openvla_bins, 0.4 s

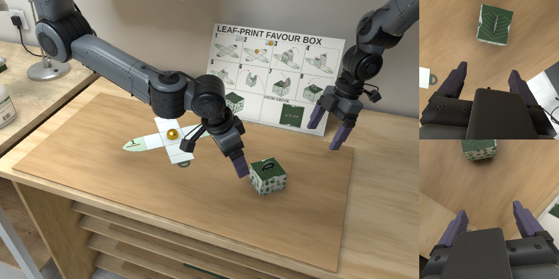R 303 -13 952, -27 81 51, -39 -58 71, 86. L 60 49 870, 31 66 69, 38 58 -72, 80. Base. Camera 724, -2 -77 -63

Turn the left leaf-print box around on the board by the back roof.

95 132 117 122 170 143 255 96 108 164 115 87 106 217 128 128 128
